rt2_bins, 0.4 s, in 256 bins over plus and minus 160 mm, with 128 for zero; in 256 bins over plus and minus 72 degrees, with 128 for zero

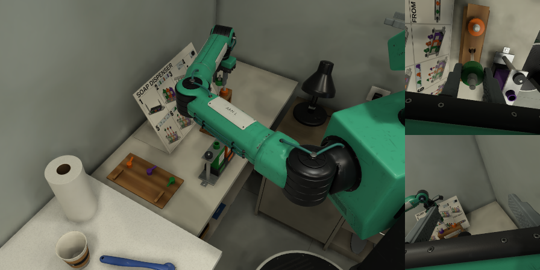R 499 -387 531, 89 46 -7, 43 -87 -22, 110. L 745 143 239, 1 0 -100, -81 -59 -1, 33. Base. Camera -261 656 1136, 62 -27 -74, -39 -92 1

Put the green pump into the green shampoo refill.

0 128 128 128 128 128 128 0 81 151 173 128 128 154 255 128 128 128
